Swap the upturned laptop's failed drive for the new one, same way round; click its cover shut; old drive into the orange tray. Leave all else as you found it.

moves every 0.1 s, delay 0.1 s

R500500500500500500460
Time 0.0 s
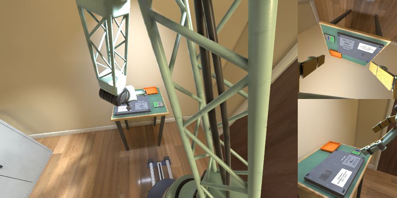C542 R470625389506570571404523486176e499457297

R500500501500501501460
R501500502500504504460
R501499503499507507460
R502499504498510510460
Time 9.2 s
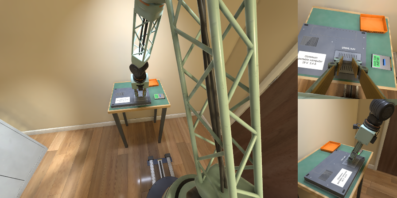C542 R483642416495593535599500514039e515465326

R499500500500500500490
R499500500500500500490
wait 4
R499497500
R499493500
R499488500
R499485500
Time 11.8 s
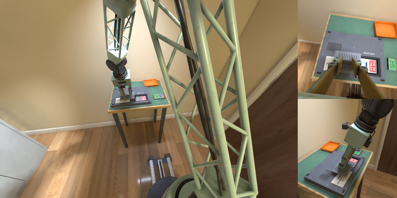C542 R453634413497593536599498514038e502466320

R491511499
R496512499
R498513499
R499511499500500500519
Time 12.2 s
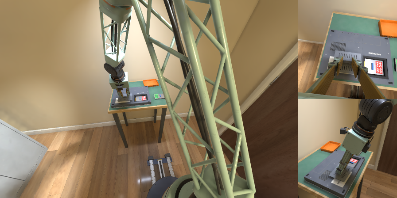C542 R449639413495593536599500514038e498469321

R500507500
hold
hold
hold
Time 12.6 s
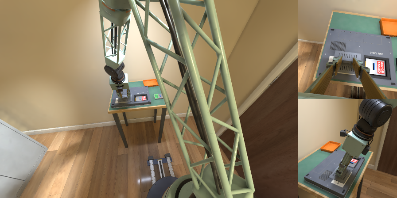C542 R449641413495593536599500514055e497470323

hold
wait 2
R501492500
R503483500500500500490
R517478502500500500466
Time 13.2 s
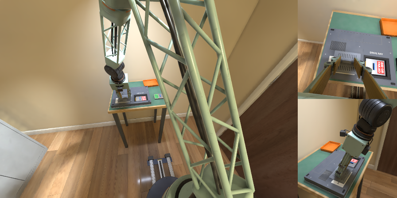C542 R449640412495593535599500515058e497469322

R533482504
R548490505499500500500
R553496505
R553500506
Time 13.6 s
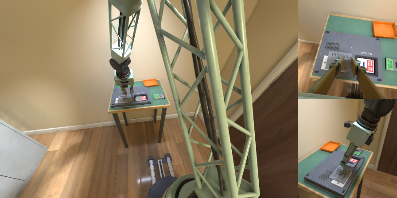C542 R460633414495593535599500515025e506464319

R547500506499500499500
R536500504
R523500503
R511500501
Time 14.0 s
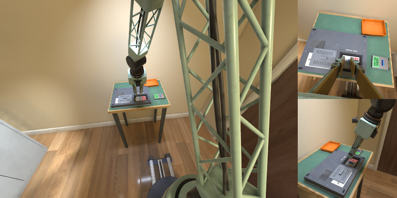C542 R480633416494594534599501515024e517462320

hold
R500500500
hold
R499501500
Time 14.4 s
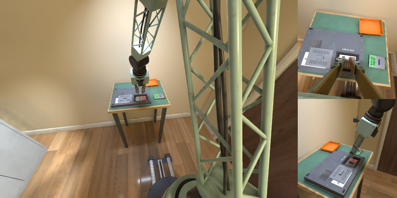C542 R483633416495594534599500515024e518461320

R498507500
R496513499
R495517499
R496517499
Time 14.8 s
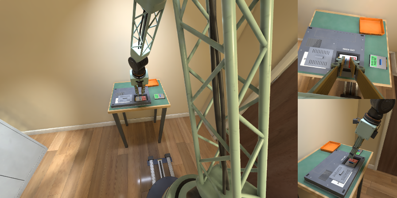C542 R482636416495594534599500515024e517463322

R498516500
R499515500
R499513500
R499511500
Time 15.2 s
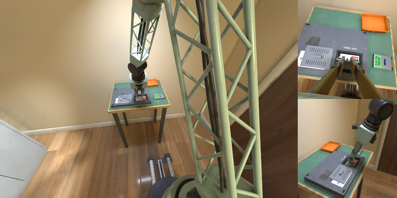C542 R481643416495594534599500515024e514466326

R500507500
hold
hold
R500500499500500500476
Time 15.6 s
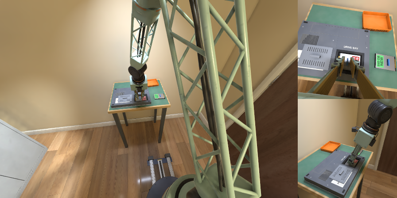C542 R481646416495594534599500515024e513467329

hold
hold
hold
hold
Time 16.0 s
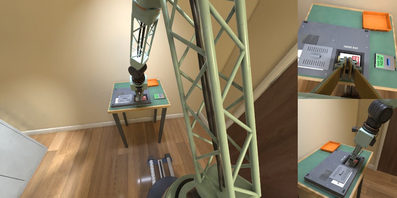C542 R481646416495594534599500515005e513467328

hold
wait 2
R500493500
R500485500
R500478500
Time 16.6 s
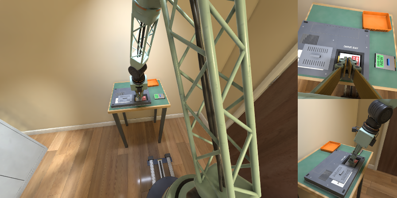C542 R481645416495594534599500515005e513467328

R501476503
R505477514
R510480527500499500500
R515489540
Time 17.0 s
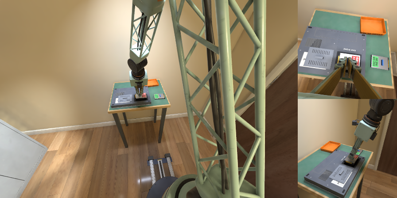C542 R481636418495594534599500515005e516463323

R517495548500499500500
R519500552501498500500
R519500552
R519499551503499500500
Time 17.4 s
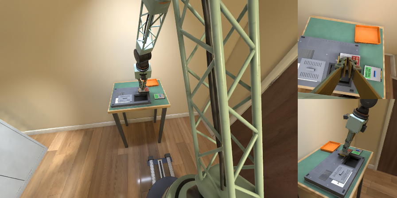C542 R488633436494595531599500517005e521467332

R519500551503499500500
R520500552503498500500
R519500552
R519500551502499499500
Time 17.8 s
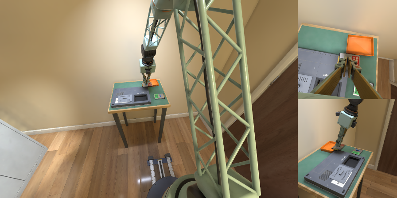C542 R495633457493595532598501519005e525475344

R519501550502499499500
R517505545
R514511537503499500500
R508515523
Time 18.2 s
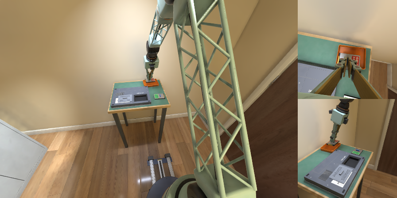C542 R503633478493595531598501521005e529485357

R504514511
R501508502
R500503499
hold
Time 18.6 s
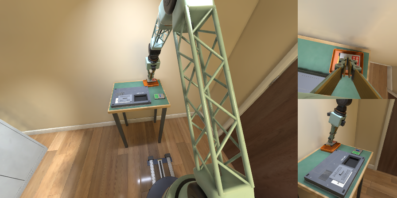C542 R505639484492594533598500522005e530490362

hold
R500507500
R499514499
R499518499
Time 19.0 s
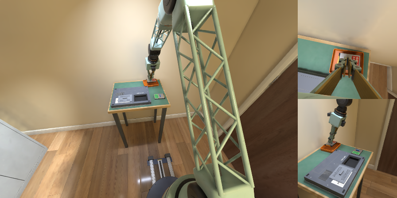C542 R505639484493594533598500522005e529490362

R499516499
R500513499
R500511500500500500518
R500505500
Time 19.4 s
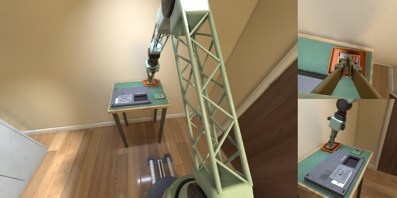C542 R505646484493594533598500522005e529493365

hold
hold
hold
hold
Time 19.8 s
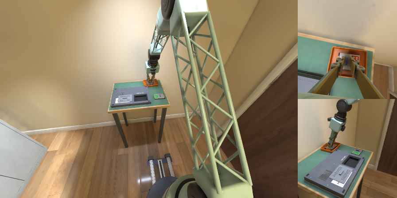C542 R505648484493594533598500522024e529493365

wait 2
R500491500
R500481499500499500500
R502473495500494498500
R504473492500489496500
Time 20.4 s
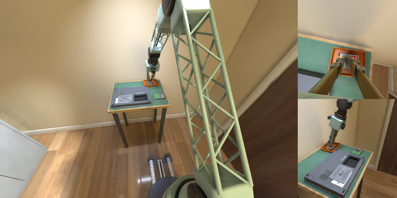C542 R505643483492594534597500523024e529492364

R505480488500485494500
R505488487501482493500
R505495486501481493500
R505498486500481493500
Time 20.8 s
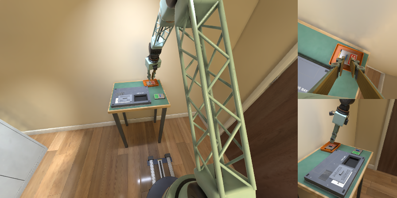C542 R507636478493594533589491545024e530485358

R505498486500482493500
R506501486500482493500
R506501486500482493500
R506500486500482494500
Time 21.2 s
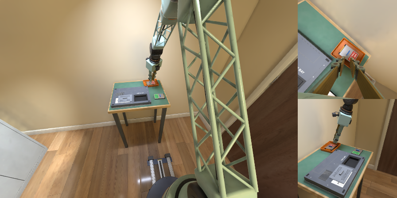C542 R509635473493594533573482566024e532482354

R505499486500482494500
R506499486500482493500
R505501486500481493500
R505501486500481493500
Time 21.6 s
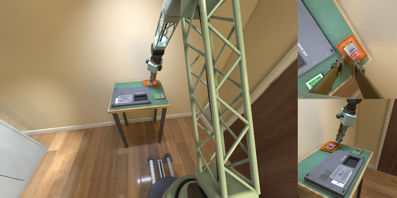C542 R511635467494595532551475583024e533479351

R506500485499482494500
R505499485499482494500
R506500485499482493500
R505501486499481493500
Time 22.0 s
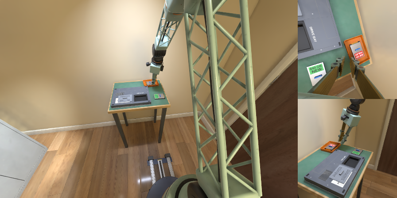C542 R514635461494595530524472593024e534476348

R505500486498481494500
R505500486498482494500
R505500486498482494500
R505500486498482494500
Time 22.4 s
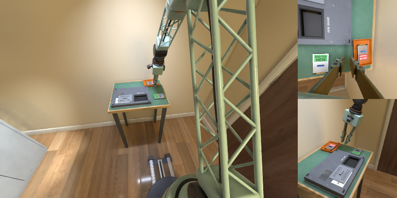C542 R516635455495596528496472596024e535474346

R506500486498481494500
R505500486498481494500
R505500486497482495500
R506500486497482495500
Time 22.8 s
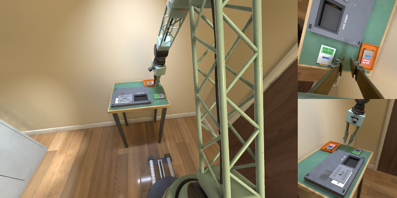C542 R518635449496597525467475591024e536472343

R506500486497481495500
R506500486497481495500
R506500486496481495500
R505500486496482495500
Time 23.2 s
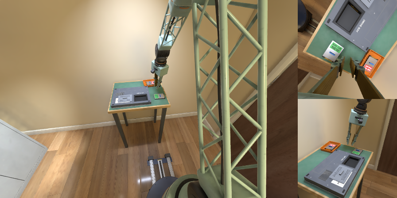C542 R520635443496598520442482579024e537471341

R505501486496482496500
R505501486496481496500
R506500487496481497500
R505500486495481497500
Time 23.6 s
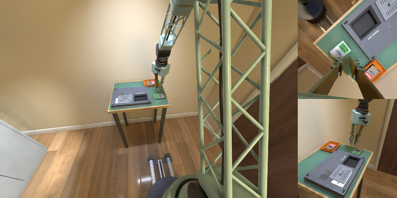C542 R523635437498599515422489561024e538470340

R506500486495481497500
R505501486495481497500
R505500486495481497500
R505500486495482498500
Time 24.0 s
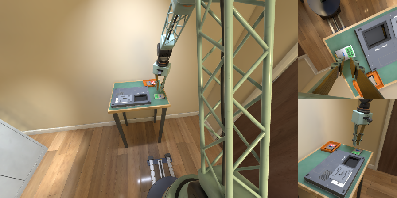C542 R525635431498600508407495538024e538470340

R505500487495483498500
R505500488495485499500
R503500492496489499500
R502500495497493499500
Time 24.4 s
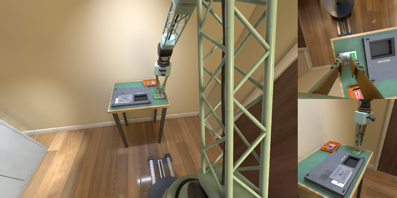C542 R527635426499600502401499515024e539469339

R500500497499496499500
R500500499
hold
hold
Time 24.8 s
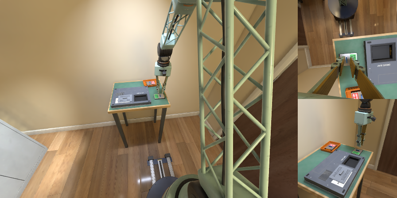C542 R527635425500600501400500510024e539469340

R500507504
R501514508
R501521510
R501520508
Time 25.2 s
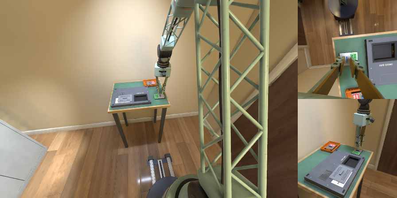C542 R527639427500600500401500510024e539471342

R500518505
R500517502
R500514500
R500512500
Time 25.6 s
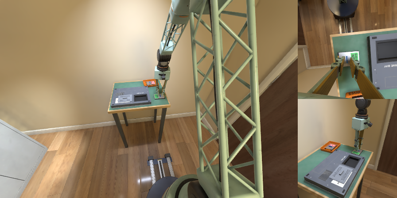C542 R528646429500600500401500510024e538476348

R500508500
hold
hold
R500499500500500500476
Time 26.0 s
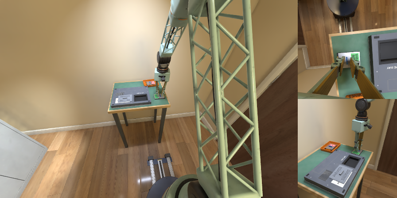C542 R528649429500600500401500510024e538477350

hold
hold
hold
hold
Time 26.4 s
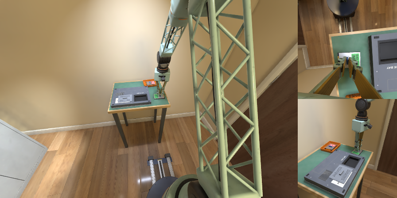C542 R528649429500600500401500510006e538477350

hold
hold
hold
R500491500
R500481500500501500500
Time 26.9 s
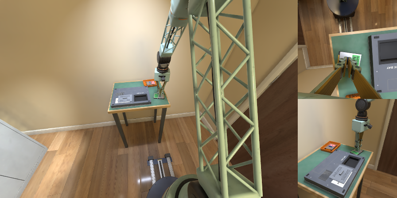C542 R528649429500600500401500510005e538477350

R498470499500504500500
R495468499500508500500
R492474498499513500500
R490485498499517500500
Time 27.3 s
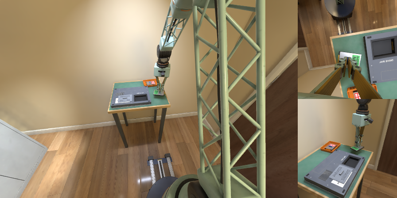C542 R526637429500600501402500518005e538472344

R489494498499519501500
R489496497500519501500
R489498497500519500500
R489499497500519500500
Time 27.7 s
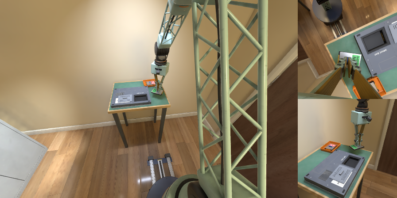C542 R522634428500600500410500544005e537471341

R489500497500519500500
R489500497500519501500
R489500497500519501500
R489500497500519501500
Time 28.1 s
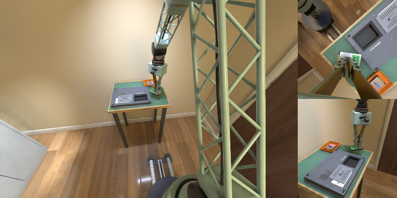C542 R517634426500600500426500567005e534470340

R489500497500519501500
R489499497500519500500
R489499497500519500500
R489500497500519500500
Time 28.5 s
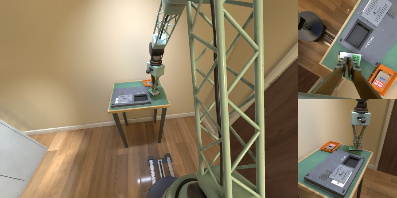C542 R513634425500600500448500585005e532470339

R489500497500519500500
R489500497499519501500
R489500497499519501500
R489500497500519501500
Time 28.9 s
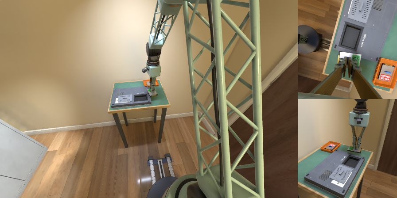C542 R508634424500600500473500596005e530470339

R489500497500519500500
R489499497500519500500
R489500498500519500500
R489499497500519500500
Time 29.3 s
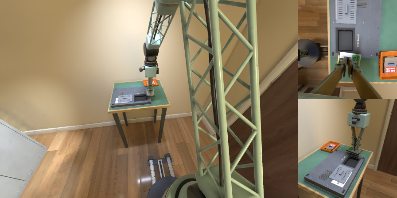C542 R504634423500600500501500600005e527470338

R489500497500519500500
R489500497500519501500
R489500497500519501500
R489499497500519501500
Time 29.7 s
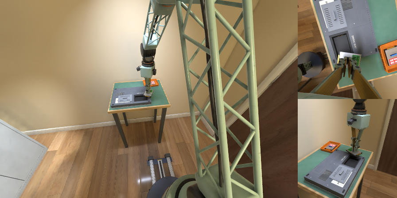C542 R499634421500600500529500596005e525470338

R489499497500519500500
R489500497500519500500
R489500497500519500500
R489500497500519500500
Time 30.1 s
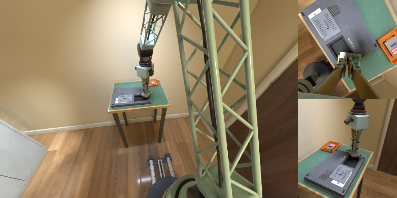C542 R494634420500600500554500584005e522470337

R489499497499519501500
R489500497499519501500
R489500498500519501500
R489500497500519500500
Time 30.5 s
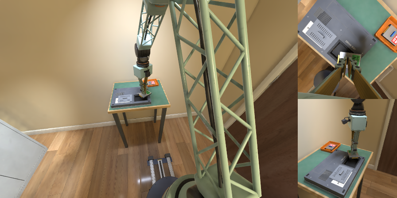C542 R490634419500600500576500566005e520470336

R490499497500519500500
R489500497500519500500
R489501497500519500500
R489502497500519500500
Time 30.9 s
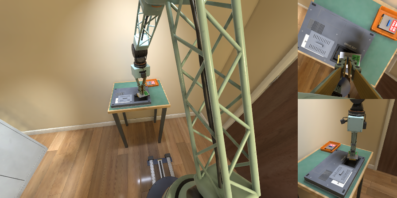C542 R485634418500600500591500542005e518471336

R490504498500517501500
R491506498500515501500
R493508498500511501500
R496508499500507500500
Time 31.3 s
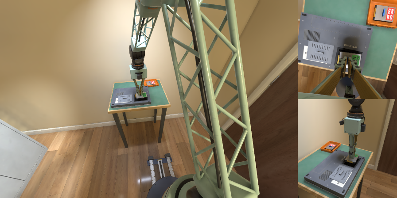C542 R481637417500600500598500519005e515472336

R498505500
hold
hold
hold
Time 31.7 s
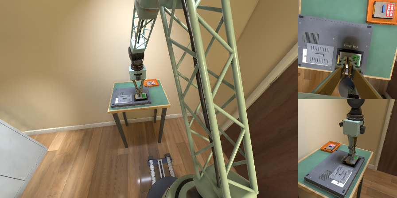C542 R480638417500600500599500515005e514473337

hold
R500502500
R500504501
R500505501
R500505501
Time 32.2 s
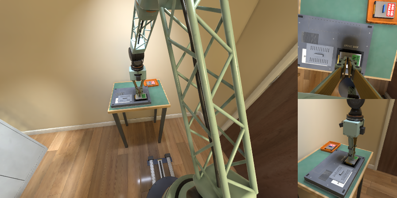C542 R480640417500600500599500515005e514473338

R500505501
R500505500
R500505500
R500505500
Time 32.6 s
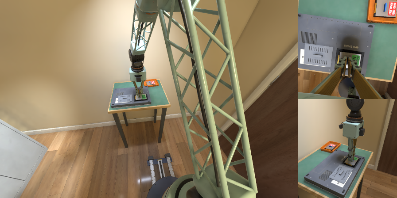C542 R480642417500600500599500515005e513474339

R500505500
R500505500
R500507500
R500505500500500500500
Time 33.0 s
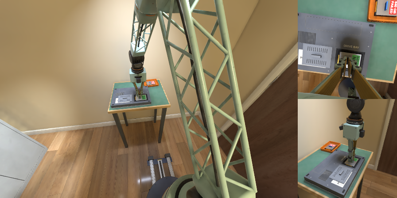C542 R481644417500600500599500515005e513475340

R500505500
R500505500
R500505500
R500504500
